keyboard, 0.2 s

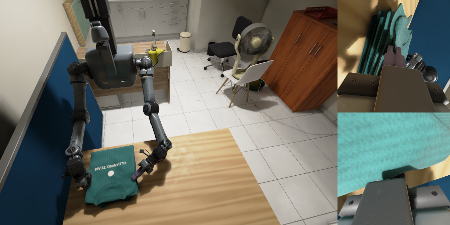R -476 1033 309, 6 96 -27, 24 -28 -93, 6. L -197 989 360, -71 41 -57, -32 -91 -25, 4. Base. Camera 1838, 1 75 67, 100 -1 0

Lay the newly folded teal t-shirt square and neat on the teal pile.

R> z2 L> d3 s1
